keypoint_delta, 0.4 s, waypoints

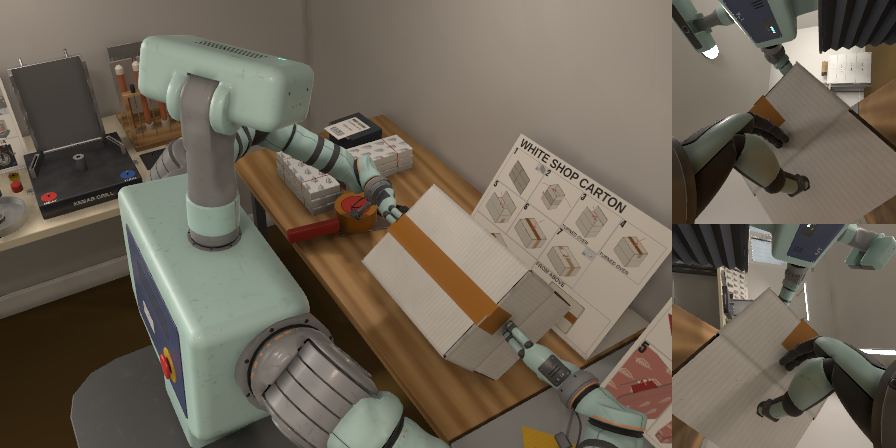R 320 829 681, -5 46 89, -73 -62 28, 56, tips 13 4 105, 18 72 106, 4 73 105. L 159 830 976, 72 46 -52, 16 62 77, 51, tips 12 -7 104, 17 -69 105, 3 -71 105. Base. Camera 997, 0 64 77, 100 0 0

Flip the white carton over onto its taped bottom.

R485521497558430525513468512t500500500i500510499m500507500 L488521490553432536519466503t500500500i501488500m500493501 B500500500
